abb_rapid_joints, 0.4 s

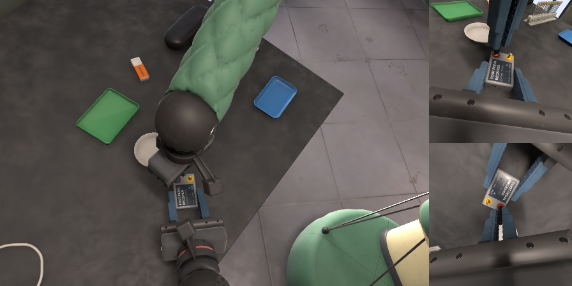R joints -45 136 38 114 113 -63 105, 708 -278 58, 0 0 -100, 81 58 0, 8. L joints 87 24 -98 103 -54 21 -45, 698 -240 20, -7 -91 -41, -100 7 0, 44. Torso joints 467. Camera 785 -44 700, -22 -40 -89, -96 22 14
T_ROB_R: MoveAbsJ [-45.2,136.1,38.0,114.0,112.7,-63.3,104.9], vmax, fine, tool0;
T_ROB_R: g_MoveTo 8.1;
T_ROB_L: MoveAbsJ [87.4,24.2,-98.2,103.3,-54.4,20.6,-44.6], vmax, fine, tool0;
T_ROB_L: g_MoveTo 44.3;
Set_torso [466.9];

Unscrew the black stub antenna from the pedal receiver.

T_ROB_R: MoveAbsJ [-48.8,133.2,43.4,114.0,109.9,-67.2,57.2], vmax, fine, tool0;
T_ROB_R: g_MoveTo 0.1;
T_ROB_L: g_MoveTo 34.4;
